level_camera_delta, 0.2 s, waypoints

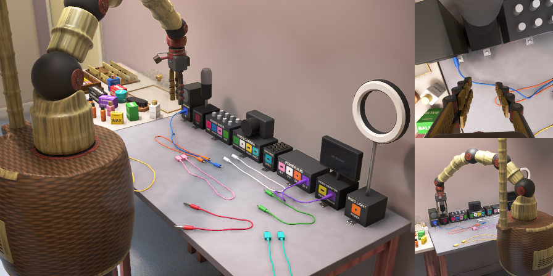R -114 758 1981, 0 100 0, 39 0 -92, 46. Base. Camera 1697, 0 43 90, 100 0 0

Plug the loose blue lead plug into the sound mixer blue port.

R524499448499522500504 B500500500
